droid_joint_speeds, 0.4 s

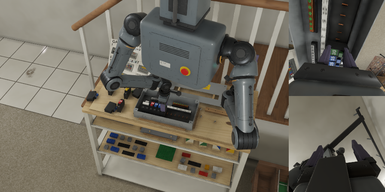R joints -43 23 -21 131 44 72 143, 240 -246 636, 38 0 92, 73 62 -30, 94. L joints -26 21 -28 99 -12 -67 145, 189 174 88, 0 0 -100, -98 -18 0, 39. Torso joints 771. Base. Camera -1054 -428 1625, 59 36 -72, 49 -87 -3

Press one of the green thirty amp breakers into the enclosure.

[0.00, 0.00, 0.01, 0.01, 0.00, -0.01, 0.00, 0.00, 0.04, -0.01, -0.04, -0.09, 0.04, 0.06, -0.02, 1.00, -0.002, 0.000, 0.000, 0.000]
